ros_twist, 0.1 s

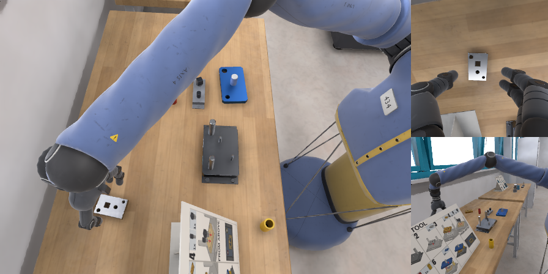R 951 106 81, 0 -1 -100, -33 -94 1, 92, tips 0 -58 177, 15 56 178, -15 56 178. Base. Camera 728 304 801, -8 -45 -89, -99 11 4

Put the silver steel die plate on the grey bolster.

twist: {linear: {x: -0.002, y: 0.000, z: -0.063}, angular: {x: 0.00, y: 0.00, z: 0.00}}
gripper: {position: 0.092}
thumb: {thumb_x: 0.000, thumb_y: 0.000, thumb_z: 0.000}
index: {index_x: 0.000, index_y: 0.000, index_z: 0.000}
middle: {middle_x: 0.000, middle_y: 0.000, middle_z: 0.000}
cmd_vel: {linear: {x: 0.000, y: 0.000}, angular: {z: 0.00}}
